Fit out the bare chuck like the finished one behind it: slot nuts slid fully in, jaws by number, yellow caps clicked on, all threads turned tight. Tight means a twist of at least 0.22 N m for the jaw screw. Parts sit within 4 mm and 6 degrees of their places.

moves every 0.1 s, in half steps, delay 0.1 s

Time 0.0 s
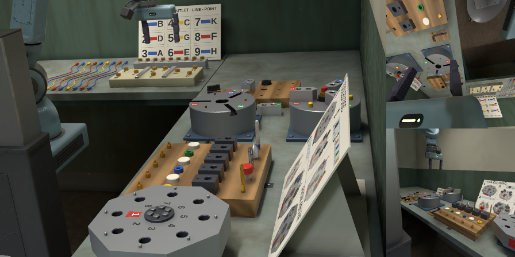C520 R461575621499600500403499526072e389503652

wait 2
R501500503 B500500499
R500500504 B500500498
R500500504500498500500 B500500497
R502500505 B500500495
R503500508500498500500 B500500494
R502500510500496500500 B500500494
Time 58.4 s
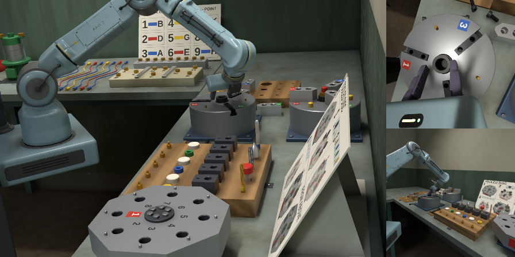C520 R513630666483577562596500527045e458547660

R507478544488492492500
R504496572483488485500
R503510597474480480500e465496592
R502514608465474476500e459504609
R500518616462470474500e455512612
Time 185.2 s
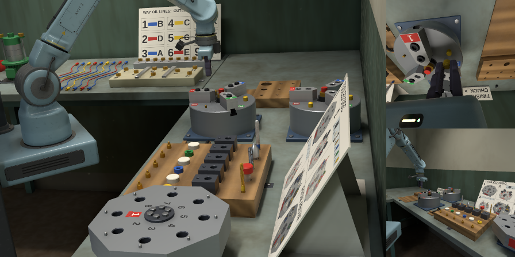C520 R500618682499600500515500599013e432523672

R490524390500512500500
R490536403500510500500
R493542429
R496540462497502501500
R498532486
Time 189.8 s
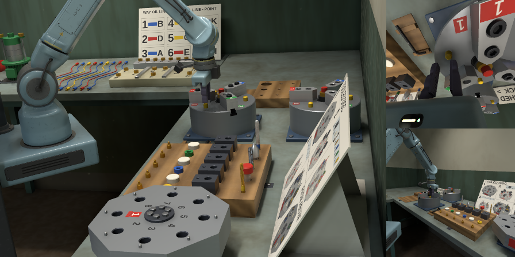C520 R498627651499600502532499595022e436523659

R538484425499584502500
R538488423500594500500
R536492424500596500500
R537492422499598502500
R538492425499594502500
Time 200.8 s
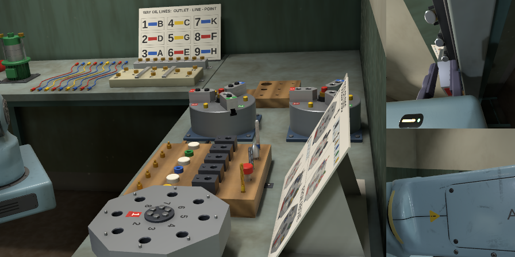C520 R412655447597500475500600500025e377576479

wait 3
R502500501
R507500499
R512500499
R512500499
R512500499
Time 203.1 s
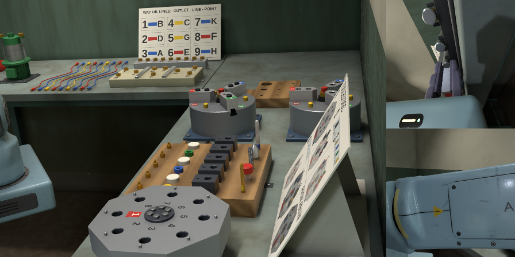C520 R417654446597500475500600500014e381576481

R500502500
R498502499
R496502500
R493502501
R490502502
R486502502
R500502500
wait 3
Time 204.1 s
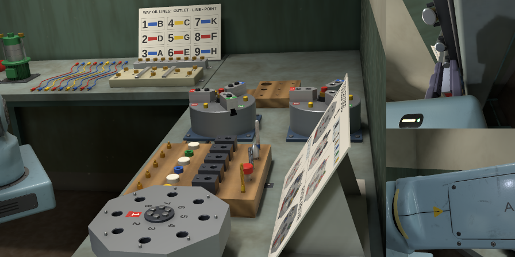C520 R417654446597500475500600500014e381576481

hold
hold
hold
R500500500
hold
hold
hold
hold
hold
R500496500
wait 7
R500498500500500500510
hold
hold
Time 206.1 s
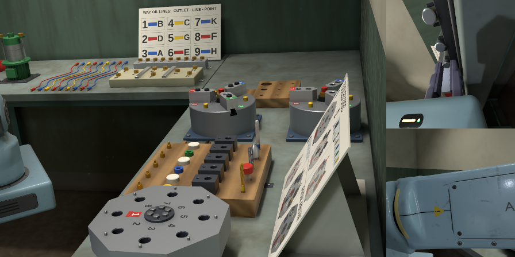C520 R417654446597500474500600500022e381575481

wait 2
R500500500
R497502501
R490502502
R479502505
R469498509
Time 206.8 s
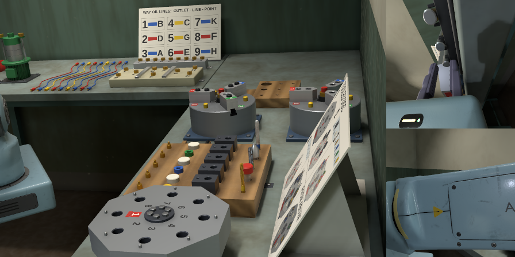C520 R415654446597500474500600500025e381576480

R463494511
R474496507
hold
hold
hold
R492490503500500500497
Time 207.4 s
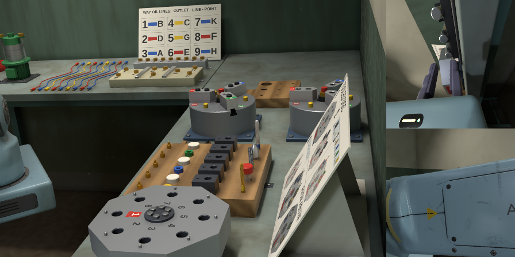C520 R410653448597500474500600500025e375574480

R482474504
R478450509
R484428514499500502500
R503408521495500506500
R526394529488498514500
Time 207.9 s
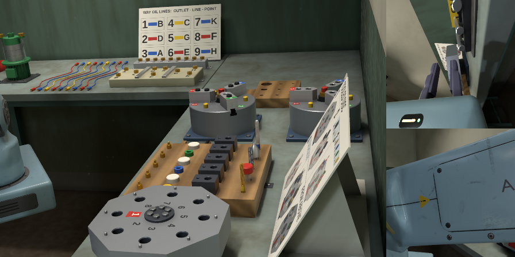C520 R406640451597501474499600499022e374559485

R547396535475496528500
R556406539464494540500
R564422541458490548500
R566436542456486552500
R568450543456482552500
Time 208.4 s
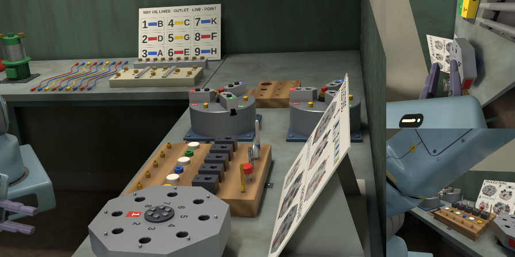C520 R420615461593527476467589469022e393529514

R573458546458478553500
R580464551458474553500
R584470555459466555500
R589474558460460558500
R593480560462456557500
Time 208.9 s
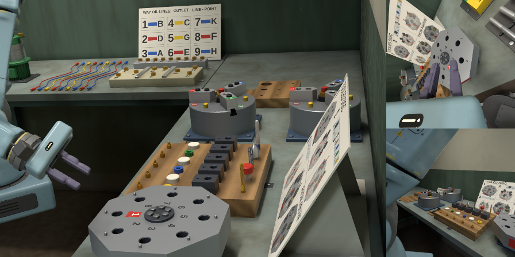C520 R439606473578559480446550433022e401517540

R594484563465450556500
R589488560471450553500
R582490555478452549500
R586492556482446549500
R592492562486438551500e576548540
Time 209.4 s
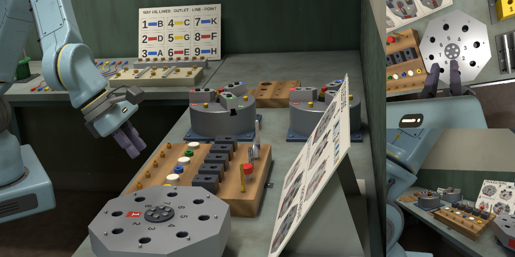C520 R464601489548587488471502404022e410517561

R592492562490436551500
R591492564496440547500
R587490559499448538500
R587488555502460528500
R587488555504470520500
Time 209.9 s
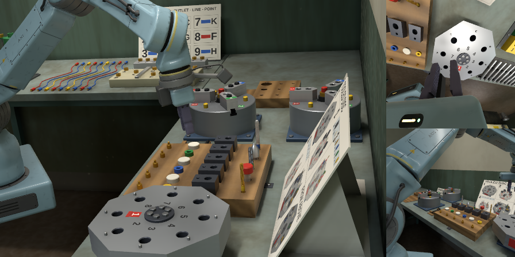C520 R491598507508600498532496406022e432535565

R584498551504484511500
R575504547500492504500
R553514533
R529516519
R511510505
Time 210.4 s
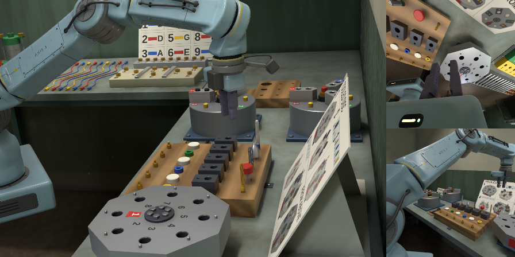C520 R510598518499600499543500410022e441547563

hold
R500500500
hold
B501501500
B504505500
B511514500
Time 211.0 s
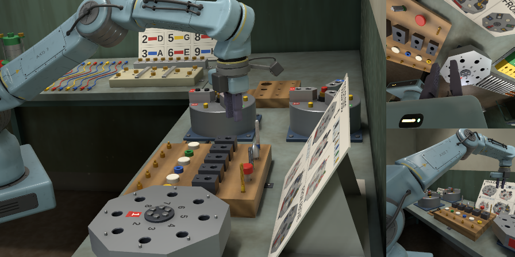C520 R511600520500600500543500410022e442548564

B519523500
B527532500
B532539500
R501500503500500500500 B536544500
B539547500
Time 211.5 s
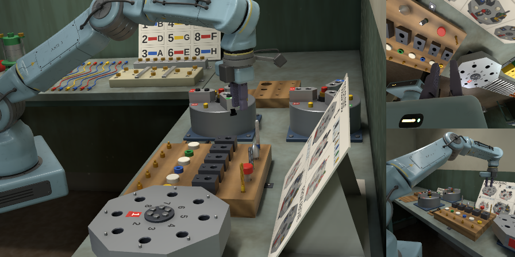C520 R517600543500600500543500410022e448548587

B540548500
B540549500
B539548499
B536543499
R499500497 B531537500
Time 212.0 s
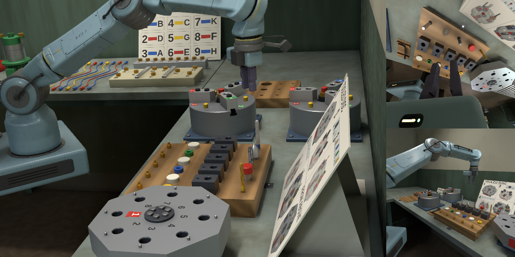C520 R525600573500600500543500410022e455548614

B525531500
B517521500
hold
hold
hold
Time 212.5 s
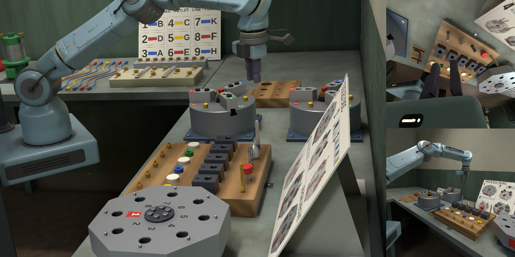C520 R528600587500600500543500410022e459548632

hold
hold
hold
R500502500
R500512500e500512500
R500528500e500528500
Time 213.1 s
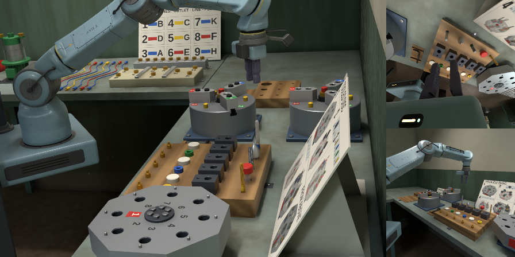C520 R528600587500600500543500410022e459549631

R500542500e500540500
R500548500e501544503
R500546500e501542503
R500540500e500540500
R500524500e497534496
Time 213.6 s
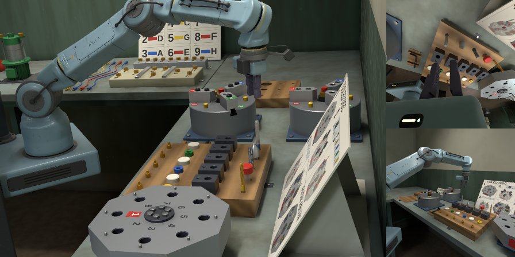C520 R528612587500600500543500410022e459560631

hold
R500500500
hold
hold
hold
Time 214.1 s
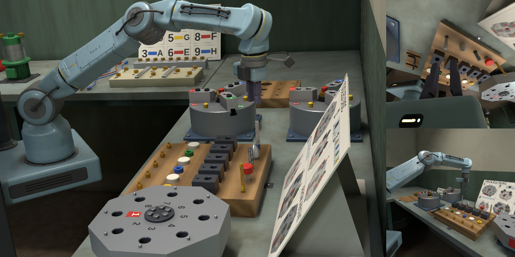C520 R528614587500600500543500410022e459562631

R501512503
R501526503
R502542505
R502548505
R502542505
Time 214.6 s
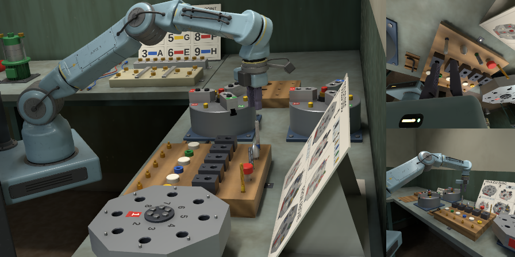C520 R528619587500600500543500410022e460563632

R500530500
R500522500
R500518500
R500510500
R500504500
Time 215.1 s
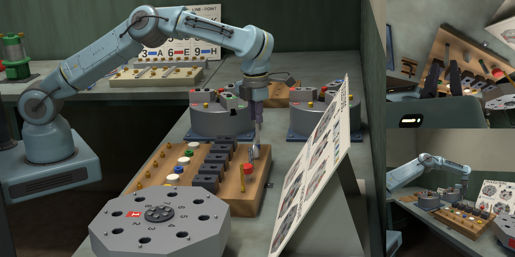C520 R529627588500600500543500410022e461565634

hold
hold
hold
R498500504500500500490
R499500506500500500478
hold
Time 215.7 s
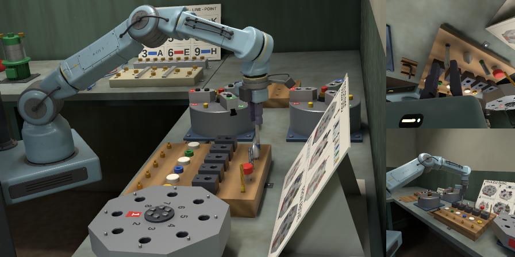C520 R528628589500600500543500410013e461565634

hold
hold
hold
hold
R500498500
R500496500
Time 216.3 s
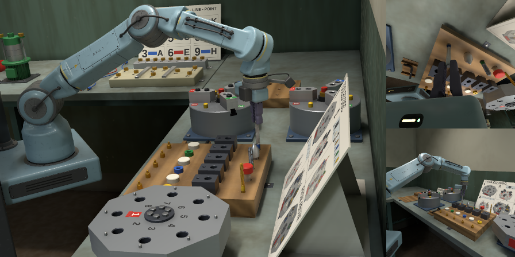C520 R528628589500600500543500410009e461565634

R500494500
R500492500
R500492500
R500492500
hold
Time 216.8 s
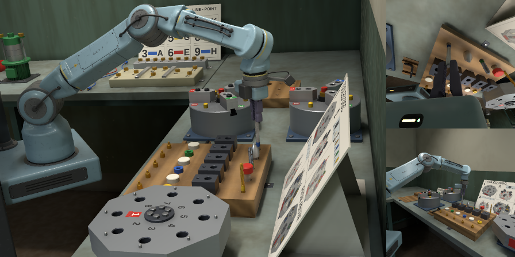C520 R528626589500600500543500410009e461565634

hold
hold
R500490500
R500482500
R498476499
R498474499
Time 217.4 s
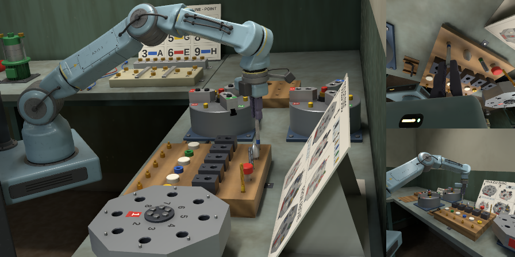C520 R529624589500600500543500410009e461564634

R500472500
R500472500
R500468500
R500464500
R500468500
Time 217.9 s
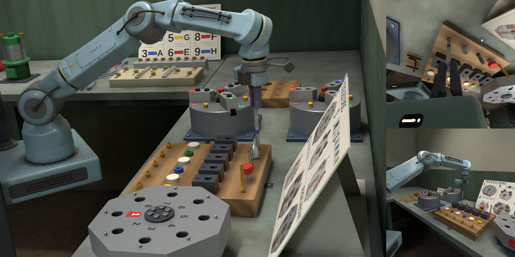C520 R528616589500600500543500410009e459562633

R500476500
R500486500
hold
hold
hold
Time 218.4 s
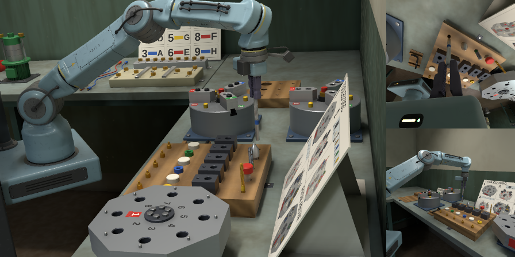C520 R528611589500600500543500410009e459561632

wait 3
R497496501500488500500
R497494501500474500500
R495486502500452500500
R493482505500430500500
R489476513500412500500
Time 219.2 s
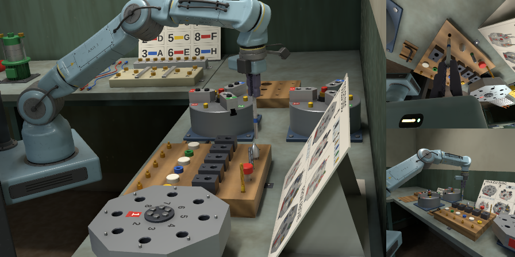C520 R528609589500600500566500425009e457560631

R490474520500404500500
R495474529500402500500
R497472537500402500500
R497472546499402502500
R498474553497402501500
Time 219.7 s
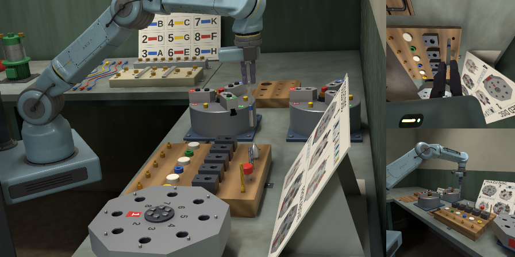C520 R526601598500600500599500517009e451551631

R501476561500402500500
R500476567500402500500
R501476570500402500500
R503476575499402497500
R507480575497402496500
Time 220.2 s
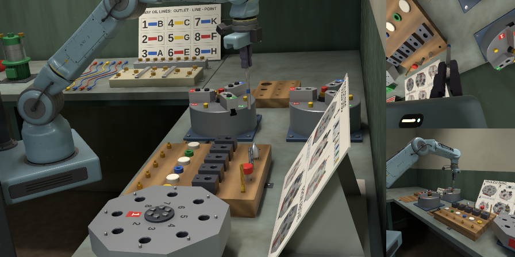C520 R526595615500600500553500585009e447546635

R513484573496402494500
R520490572496400491500
R525494571493402487500
R534494571491402482500
R538492572487402480500
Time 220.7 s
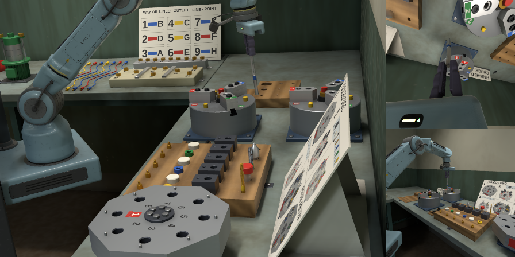C520 R531592634509600499463505593009e445543640

R542490572485404477500
R546490574481406475500
R545486576478408473500
R544484582475412470500
R545482594477426466500
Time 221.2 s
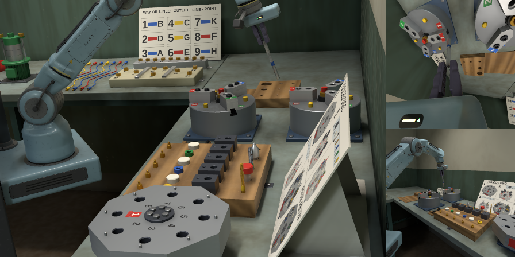C520 R543589655532595500409531526009e446544645

R548484605480440463500
R551498604491462464500
R555516601501480467500
R556534597504488470500
R555544597504490473500
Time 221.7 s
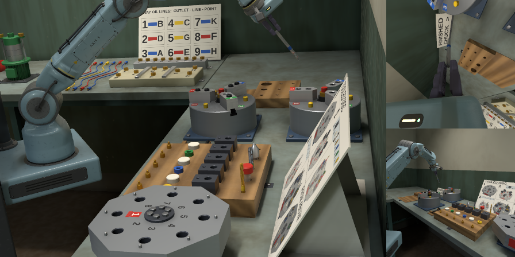C520 R557589683559580508421560484009e448547654

R554550594506492474500
R554554589506492474500
R554558589507492472500
R551560586507494472500
R552564584509494469500
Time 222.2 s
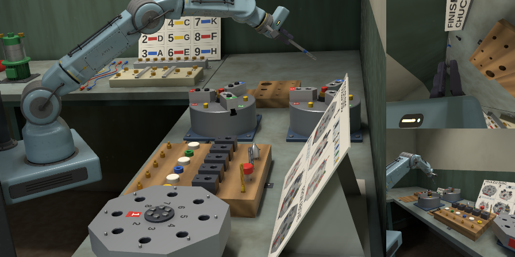C520 R572603708576563517440578481009e457562667

R553570578510494467500
R551578564510496467500
R546582552508498470500
R535574533507498477500
R527566518506500483500
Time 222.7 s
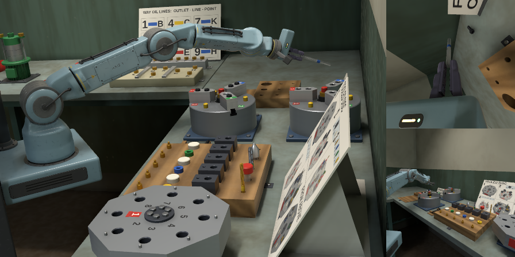C520 R584623726589539525464592484009e463588682

R519556507504500488500
R513550506502500492500
R508544502
R504536500501500498500
R501518498501500498500
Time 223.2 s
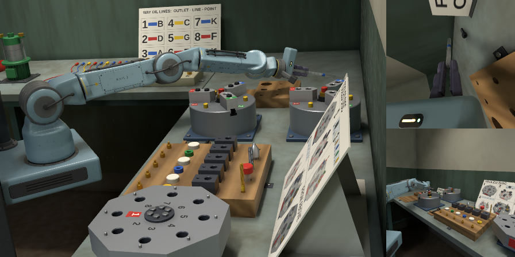C520 R588637728592531526472595486009e466609686

hold
hold
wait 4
R500502500
R501506498
R504512497
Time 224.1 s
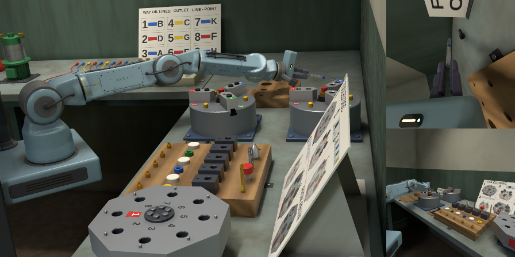C520 R588639728592530526472595487009e466610687

R504514497501498498500
R503514495
R502514496
R504516496
R503516495
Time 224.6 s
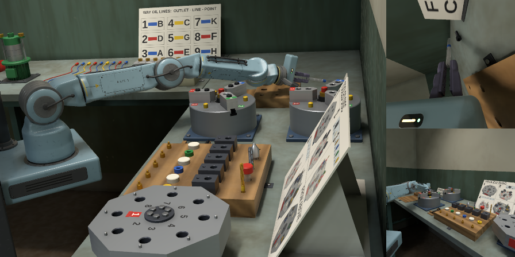C520 R589643727592530527473595487009e466614685

R502510496500498500500
R500506500
hold
R500500500
hold
